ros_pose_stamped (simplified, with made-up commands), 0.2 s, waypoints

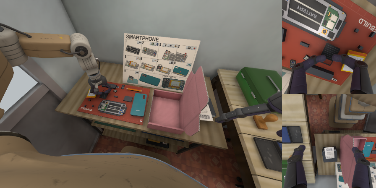R 254 -239 276, 0 0 -100, 0 100 0, 126, tips 0 -74 146, 0 74 147. L 403 339 31, 0 0 -100, -50 87 0, 14, tips 0 15 130, 0 -15 130. Base. Camera 94 19 541, 57 15 -80, 25 -97 0
right_pose: {position: {x: 0.2539, y: -0.2389, z: 0.2764}, orientation: {x: 0.000, y: -1.000, z: 0.001, w: 0.001}}
right_gripper: {position: 0.1261}
right_thumb: {thumb_x: 0.0000, thumb_y: -0.0744, thumb_z: 0.1461}
right_index: {index_x: 0.0000, index_y: 0.0736, index_z: 0.1467}
left_pose: {position: {x: 0.4033, y: 0.3393, z: 0.0307}, orientation: {x: 0.258, y: -0.966, z: 0.001, w: 0.003}}
left_gripper: {position: 0.0137}
left_thumb: {thumb_x: 0.0000, thumb_y: 0.0155, thumb_z: 0.1298}
left_index: {index_x: 0.0000, index_y: -0.0148, index_z: 0.1303}
base: {forward: 0.0000, left: 0.0000, turn_left: 0.000}

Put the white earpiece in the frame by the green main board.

right_pose: {position: {x: 0.2539, y: -0.2390, z: 0.2764}, orientation: {x: 0.000, y: -1.000, z: 0.000, w: 0.001}}
left_pose: {position: {x: 0.4415, y: 0.3690, z: 0.0310}, orientation: {x: 0.438, y: -0.899, z: 0.002, w: -0.001}}
left_gripper: {position: 0.0140}
left_thumb: {thumb_x: 0.0000, thumb_y: 0.0160, thumb_z: 0.1302}
left_index: {index_x: 0.0000, index_y: -0.0145, index_z: 0.1308}
base: {forward: 0.0001, left: -0.0001, turn_left: 0.000}
